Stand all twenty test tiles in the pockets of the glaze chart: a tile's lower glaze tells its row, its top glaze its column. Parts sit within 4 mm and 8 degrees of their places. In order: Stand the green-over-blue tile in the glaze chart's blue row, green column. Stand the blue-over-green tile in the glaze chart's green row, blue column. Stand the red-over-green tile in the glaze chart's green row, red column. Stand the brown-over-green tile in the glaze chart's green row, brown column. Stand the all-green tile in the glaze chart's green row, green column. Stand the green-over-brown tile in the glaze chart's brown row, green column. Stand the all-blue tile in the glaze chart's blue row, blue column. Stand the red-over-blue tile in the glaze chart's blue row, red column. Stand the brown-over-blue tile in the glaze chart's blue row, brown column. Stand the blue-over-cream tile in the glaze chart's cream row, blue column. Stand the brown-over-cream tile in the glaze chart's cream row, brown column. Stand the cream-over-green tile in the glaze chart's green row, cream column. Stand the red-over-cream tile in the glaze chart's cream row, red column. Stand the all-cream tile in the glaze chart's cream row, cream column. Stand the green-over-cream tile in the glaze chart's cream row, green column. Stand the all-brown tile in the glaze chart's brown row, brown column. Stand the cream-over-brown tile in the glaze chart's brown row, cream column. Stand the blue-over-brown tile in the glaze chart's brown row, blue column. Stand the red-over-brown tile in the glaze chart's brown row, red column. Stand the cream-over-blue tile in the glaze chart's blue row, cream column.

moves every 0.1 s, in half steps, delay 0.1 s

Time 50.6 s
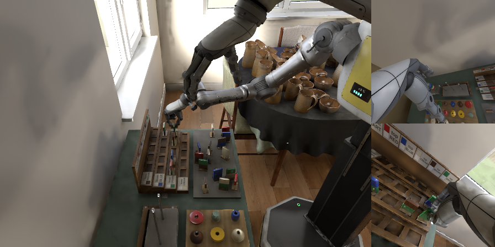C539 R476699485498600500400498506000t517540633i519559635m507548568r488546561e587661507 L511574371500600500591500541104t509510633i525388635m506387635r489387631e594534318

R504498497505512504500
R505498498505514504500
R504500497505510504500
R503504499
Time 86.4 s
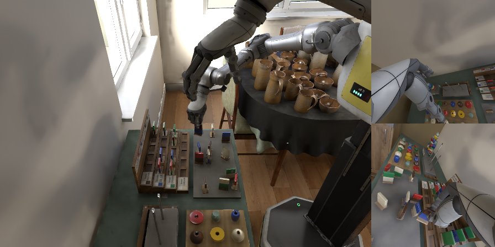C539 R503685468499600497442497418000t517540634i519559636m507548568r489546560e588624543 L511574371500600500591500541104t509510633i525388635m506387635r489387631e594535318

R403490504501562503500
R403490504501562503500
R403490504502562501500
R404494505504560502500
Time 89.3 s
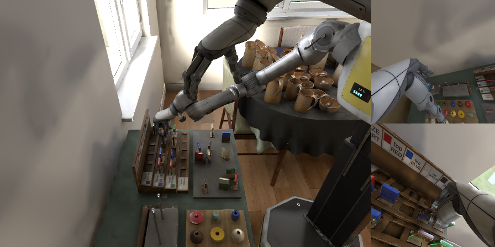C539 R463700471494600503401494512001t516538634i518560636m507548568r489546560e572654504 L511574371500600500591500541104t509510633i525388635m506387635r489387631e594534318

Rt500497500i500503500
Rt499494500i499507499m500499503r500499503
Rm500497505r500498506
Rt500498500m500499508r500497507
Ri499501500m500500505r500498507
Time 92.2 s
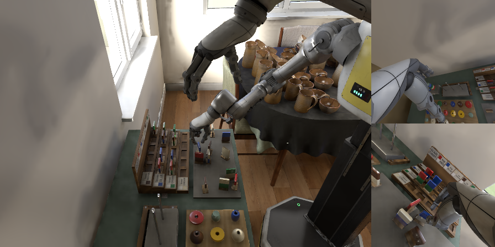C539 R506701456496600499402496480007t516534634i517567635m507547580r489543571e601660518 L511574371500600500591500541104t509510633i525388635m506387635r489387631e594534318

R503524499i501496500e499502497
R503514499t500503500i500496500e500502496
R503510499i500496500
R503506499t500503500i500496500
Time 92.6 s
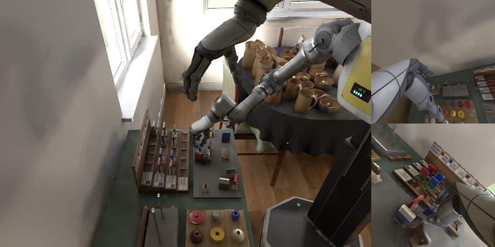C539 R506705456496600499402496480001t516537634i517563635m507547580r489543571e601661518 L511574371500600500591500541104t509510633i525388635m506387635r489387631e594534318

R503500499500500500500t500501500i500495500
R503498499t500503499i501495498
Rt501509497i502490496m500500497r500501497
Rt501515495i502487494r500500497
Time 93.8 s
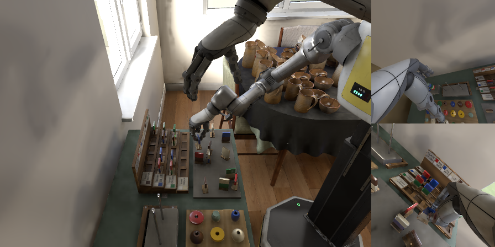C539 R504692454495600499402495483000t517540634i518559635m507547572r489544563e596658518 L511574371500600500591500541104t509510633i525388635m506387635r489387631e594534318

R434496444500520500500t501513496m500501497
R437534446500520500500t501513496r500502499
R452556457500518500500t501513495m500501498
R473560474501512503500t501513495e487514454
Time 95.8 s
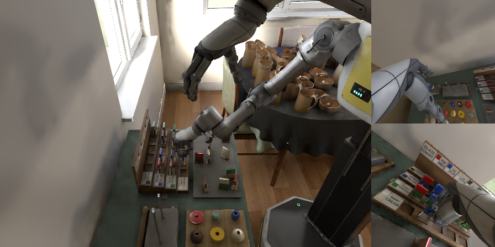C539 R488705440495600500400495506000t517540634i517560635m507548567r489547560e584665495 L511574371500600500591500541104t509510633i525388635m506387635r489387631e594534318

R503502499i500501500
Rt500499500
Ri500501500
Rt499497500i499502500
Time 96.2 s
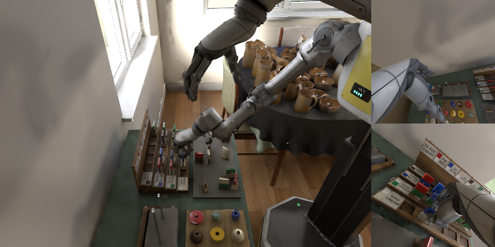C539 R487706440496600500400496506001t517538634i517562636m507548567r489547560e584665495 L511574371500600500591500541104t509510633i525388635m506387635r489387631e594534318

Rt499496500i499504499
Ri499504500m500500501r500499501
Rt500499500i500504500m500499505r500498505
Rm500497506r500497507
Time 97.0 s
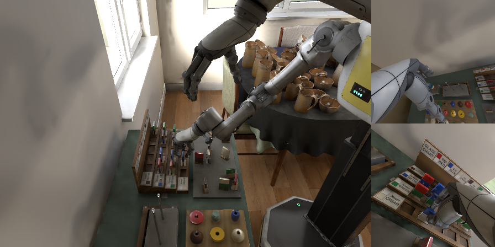C539 R488705440495600500400495506006t516535634i517567635m507546575r489544569e584665495 L511574371500600500591500541104t509510633i525388635m506387635r489387631e594534318

R516446481500498500500m500500502r500500501
R528446460m500500502
R544468432500494500500m500500502e492508470
R556492411500492500500m500500502e500516458
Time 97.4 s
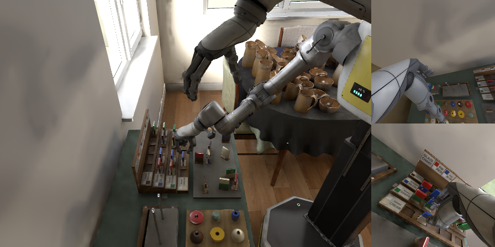C539 R490696436495600500400495505007t516534634i517567635m507546578r489543571e583665494 L511574371500600500591500541104t509510633i525388635m506387635r489387631e594534318

R562506403500492500500m500501502e509520449
R564510404500492500500e512520443
R560512407500492500500e512518443
R552510420500494500500e508514451
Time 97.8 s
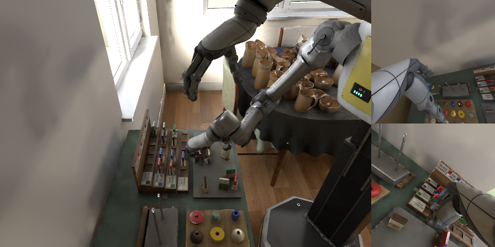C539 R504696415495600500400495498007t516534634i517567635m507547580r489543571e586670482 L511574371500600500591500541104t509510633i525388635m506387635r489387631e594534318

R538506443500496500500
R523502467498496499500
R511500486
hold
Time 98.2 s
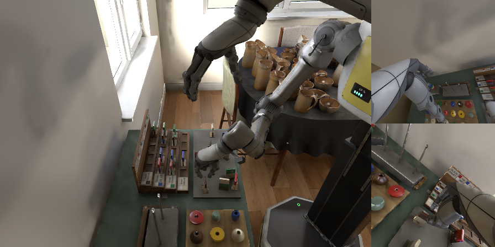C539 R510698404495600500400495496007t516534634i517567635m507547580r489543571e587671477 L511574371500600500591500541104t509510633i525388635m506387635r489387631e593534318

hold
R502498501
hold
hold
R502506501502500501500
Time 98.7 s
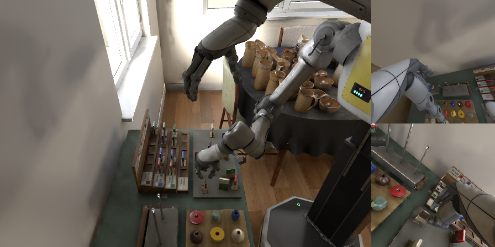C539 R511698404495600499400495495007t516534634i517567635m507547580r489543571e587672477 L511574371500600500591500541104t509510633i525388635m506387635r489387631e594534318

R499516502
R500524500t500503500i500496500
R502528501t500504500
R503526499i500495500
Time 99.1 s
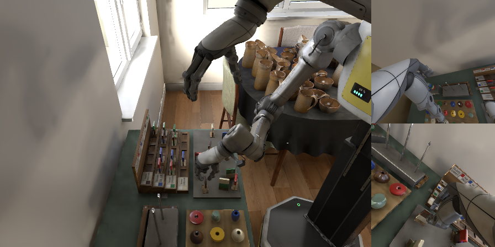C539 R510702404495600500400495495005t516535634i517565635m507547580r489543571e588672477 L511574371500600500591500541104t509510633i525388635m506387635r489387631e594534318

R503520499500500500500t501504500i501495500
R503510499i501495500
R503506499t501503500i501495500
Rt500501500i500497499
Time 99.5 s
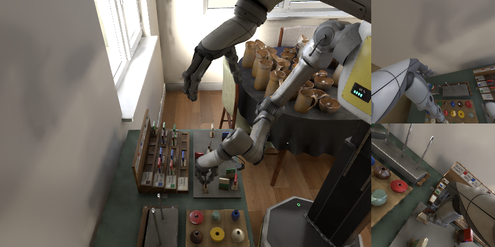C539 R510706404495600500400495495000t517539634i518561636m507547580r489543571e589672477 L511574371500600500591500541104t509510633i525388635m506387635r489387631e594534318

Rt500507498i501492497m500500498r500500498
Rt501513495i502487494m500500496r500500497
Rt501514495i502487495r500500497
Rt501514495i502486495m500500497r500500497
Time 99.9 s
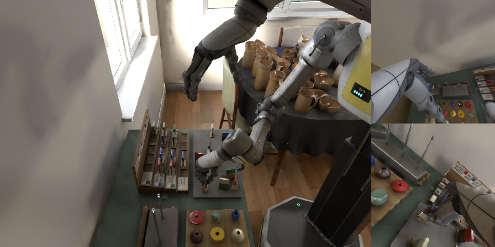C539 R510706404495600500400495495000t517540634i518559635m507547577r489544569e589672477 L511574371500600500591500541104t509510633i525388635m506387635r489387631e594534318

R502486501t501514496m500500497r500500497
R502470501t501514496m500500497r500500497
R500440504t501514495m500500497r500500497
R498414513t501514495m500500497r500501497e467486500
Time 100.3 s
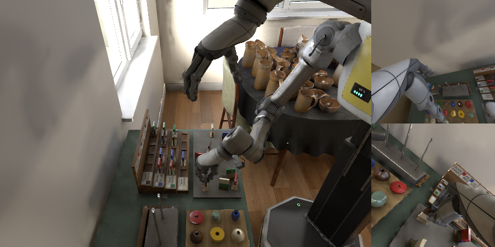C539 R510702405495600500400495495000t517540634i517559636m507547574r489544565e589672477 L511574371500600500591500541104t509510633i525388635m506387635r489387631e594534318

R489410537501502498500t501514495m500500497r500501497e465482518
R478424569t501514495m500500497e471480537
R471446593501504498500t501514495m500500497r500501498e484480557
R468470604500504500500t501514495m500501498e494480568
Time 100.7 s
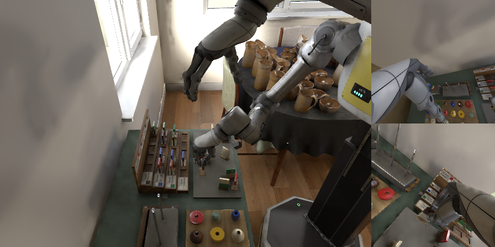C539 R507686415496600500400496496000t517540634i517559636m507547570r489545562e583669481 L511574371500600500591500541104t509510633i525388635m506387635r489387631e594534318

R467486611500504500500t501514495m500501498r500501499e503478572
R467492611502504501500t501514495r500501499e506478570
R466494608502504501500t501514495e508476566
R467496606502504501500t501514495e509474564
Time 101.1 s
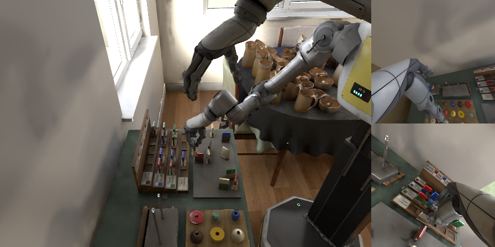C539 R499683438496600500400496499000t517540634i517559636m507549568r489546560e584665496 L511574371500600500591500541104t509510633i525388635m506387635r489387631e594534318

R466502608500504500500t501514495e511474561
R469512607500504500500t501514495e514476558
R471534597502504501500t501514495
R475556584502504501500t501514495
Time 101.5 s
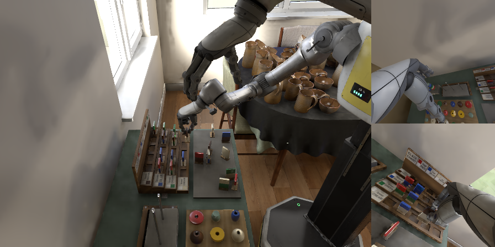C539 R491685461496600500400496502000t517540634i517559636m507549568r489546560e587660510 L511574371500600500591500541104t509510633i525388635m506387635r489387631e594534318

R485566555t501514495
R495562524t501514495
R501546503t501514495
R503528499t501514495
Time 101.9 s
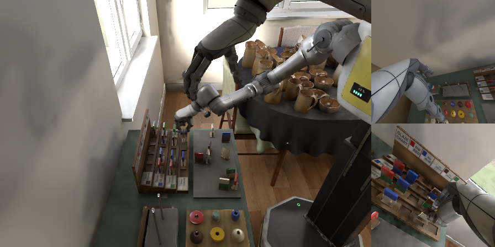C539 R488699471497600501400497503000t517540634i517559636m507549568r489546560e592660514 L511574371500600500591500541104t509510633i525388635m506387635r489387631e594535318

R503512499t501514495
Rt501514495
Rt501514495
Rt501514495
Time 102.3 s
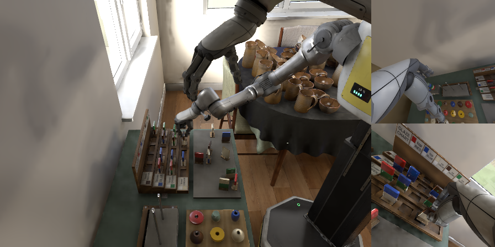C539 R488702471496600501400496503000t517540634i517559636m507549568r489546560e593661513 L511574371500600500591500541104t509510633i525388635m506387635r489387631e594534318

Rt501514495
Rt501514495
Rt501514495
Rt501514495
Rt501514495
Rt501514495
R504496497t501514495
Rt501514495
R503498499499500502500t501514495
R504502497498500504500t501513495
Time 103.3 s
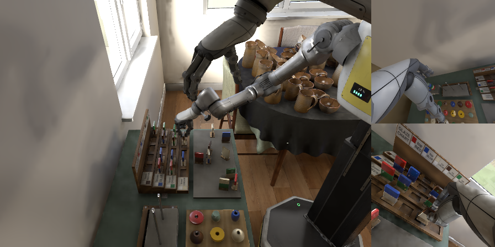C539 R488702470496600501400496503000t517540634i517559636m507549568r489546560e593661513 L511574371500600500591500541104t509510633i525388635m506387635r489387631e594534318

R504506497500502504500t501513495
R504506497t501514495
R504508497499500502500t501514495
R503508499t501514495
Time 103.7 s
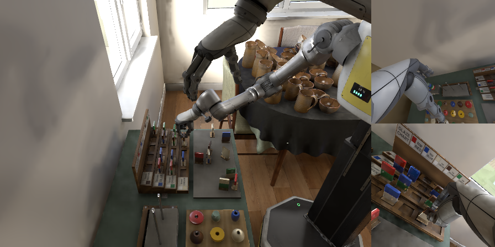C539 R488703470494600501400494504000t517540634i517559636m507548568r489546560e594662512 L511574371500600500591500541104t509510633i525388635m506387635r489387631e594534318

R502508501t500508498i501491497
R503506499t500501500i500499500
R503506499t500499500i500501500
hold
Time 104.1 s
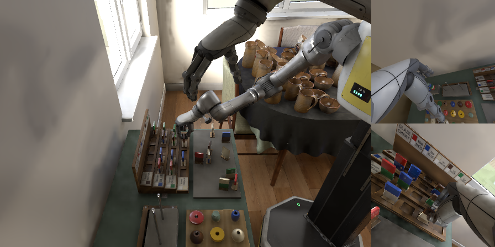C539 R488705470494600500400494504000t517539634i517559636m507548568r489546560e595663511 L511574371500600500591500541104t509510633i525388635m506387635r489387631e594534318

Ri500501500
Rt500499500i500501500
Rt499496500i499504500
Rt499494500i499507500m500500502r500498504
Rt499496500i499506500m500499508r500499506
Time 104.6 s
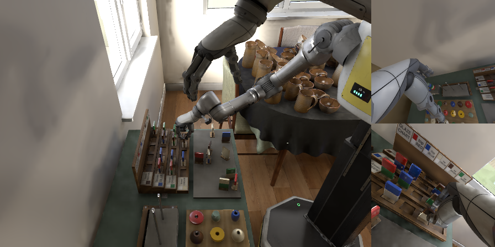C539 R488706470494600500400494504002t516536634i517562636m507548568r489546560e595663511 L511574371500600500591500541104t509510633i525388635m506387635r489387631e594535318

Rt500499500m500499505r500499507
Rt500501500m499499508r500499506
R503494499m499500506r500499505
R503490499r500499503
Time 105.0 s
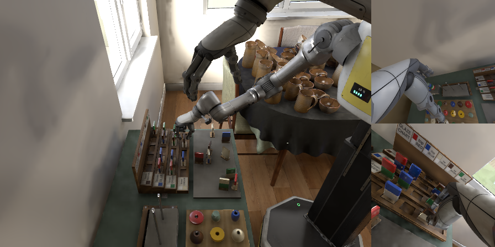C539 R488706470494600500400494504008t516533634i516568636m507547575r489544568e595663511 L511574371500600500591500541104t509510633i525388635m506387635r489387631e594535318

R503480499500494500500
R504468495500486500500m500500501r500500501
R512452484500474500500
R525446466500460500500
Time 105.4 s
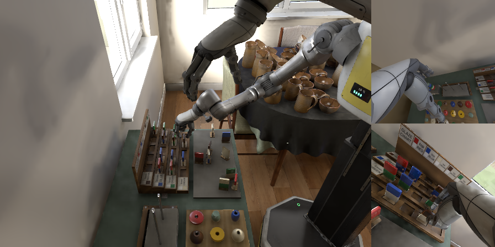C539 R488702470494600500400494499008t516533634i516568636m506547579r489543571e594661514 L511574371500600500591500541104t509510633i525388635m506387635r489387631e594534318

R543456438501448498500
R556476416501442498500e482464533
R561492405500442500500e481472522
R565502402498444499500
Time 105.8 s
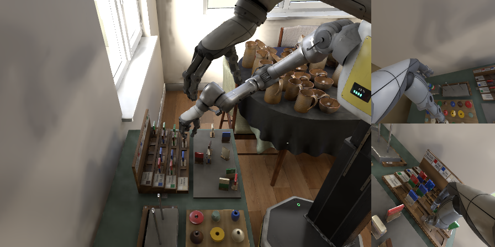C539 R496694458494600499406494465008t516533634i516568636m507547580r489544571e592654522 L511574371500600500591500541104t509510633i525388635m506387635r489387631e594534318

R566506401499444497500
R566506401499444497500
R565506402499446497500
R566506401499446497500
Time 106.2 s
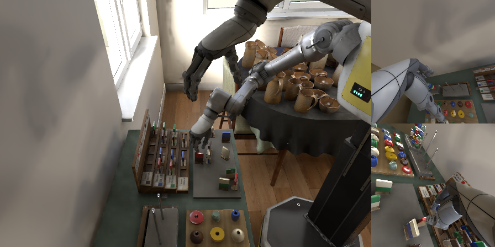C539 R509695438496600498427495431008t516533634i516568636m507547580r489544571e587650523 L511574371500600500591500541104t509510633i525388635m506387635r489387631e594535318

R566508399499444497500
R563506401498446499500
R559504411498452499500
R550504424498458499500
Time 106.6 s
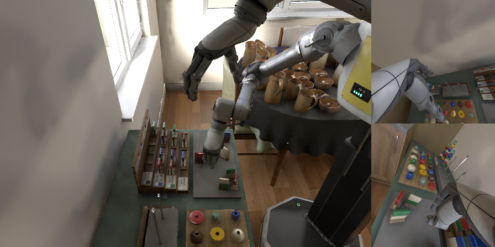C539 R522697418498600497459496409008t516533634i516568636m507547580r489544571e578649517 L511574371500600500591500541104t509510633i525388635m506387635r489387631e594534318

R537502447499470497500
R523500467499482497500
R512500484500492500500
hold
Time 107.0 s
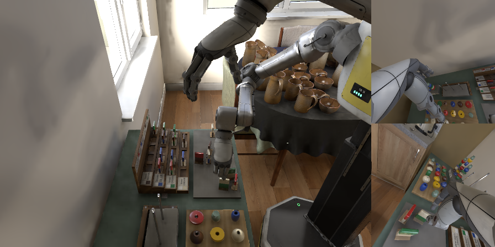C539 R529698406499600496480496402008t516533634i516568636m507547580r489544571e571648512 L511574371500600500591500541104t509510633i525388635m506387635r489387631e594534318

hold
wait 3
R503500499
hold
hold
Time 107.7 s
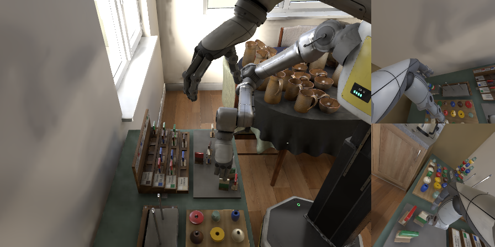C539 R530698405499600496481496402008t516533634i516568636m507547580r489544571e571648511 L511574371500600500591500541104t509510633i525388635m506387635r489387631e594534318

hold
R503506499498500499500
R502516501t500501500i500497500
R504524502t501504500i501494500
R504528500i501494500
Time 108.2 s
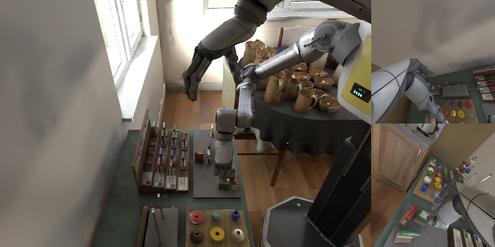C539 R530700405499600495481495402007t516534634i516567636m507547580r489544571e572649511 L511574371500600500591500541104t509510633i525388635m506387635r489387631e594534318

R503522499t501504500i501494500
R501514498t501504500i501494500
R503508499i501494499
R503506499t500501500
